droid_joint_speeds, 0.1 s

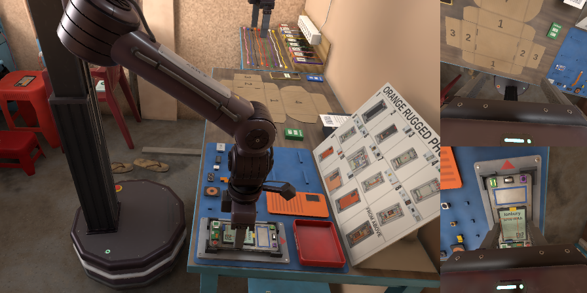R joints 49 85 -82 79 -57 3 96, 345 -575 34, 0 0 -100, -19 -98 0, 53. L joints 118 9 -111 82 -78 30 161, 510 19 315, 0 0 -100, 0 -100 0, 110. Torso joints 797. Base. Camera 200 -1003 607, 16 78 -60, 99 -16 6

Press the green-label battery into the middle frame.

[0.01, 0.00, 0.00, 0.00, -0.01, 0.00, 0.00, 0.61, 0.00, 0.00, 0.00, -0.01, 0.00, 0.01, -0.01, 0.00, -0.003, 0.000, 0.000, 0.00]
